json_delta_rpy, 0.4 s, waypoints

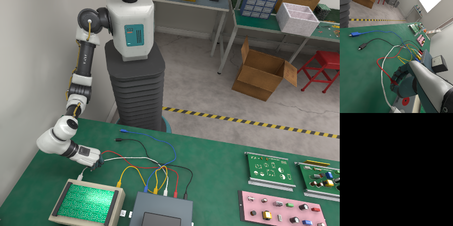R 519 -282 86, 11 -7 -99, 21 98 -5, 7, tips 18 36 124, 24 60 125, 6 57 125, -11 43 56, -22 42 51. Base. Camera 894 -105 870, -58 23 -78, 28 96 8

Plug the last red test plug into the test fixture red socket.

{"arm": {"position": {"x": 31.2, "y": -15.1, "z": -13.3}, "rotation": {"roll": 1.1, "pitch": 1.4, "yaw": 6.9}, "grip": 0.00, "thumb": {"thumb_x": 0.0, "thumb_y": 17.0, "thumb_z": -6.0}, "index": {"index_x": -1.6, "index_y": -8.8, "index_z": -3.0}, "middle": {"middle_x": -0.5, "middle_y": -9.0, "middle_z": -4.1}, "ring": {"ring_x": 0.8, "ring_y": 0.2, "ring_z": 0.5}, "little": {"little_x": 1.1, "little_y": -0.6, "little_z": 1.2}}, "base": {"forward": 0.1, "left": 0.1, "turn_left": 0.0}}
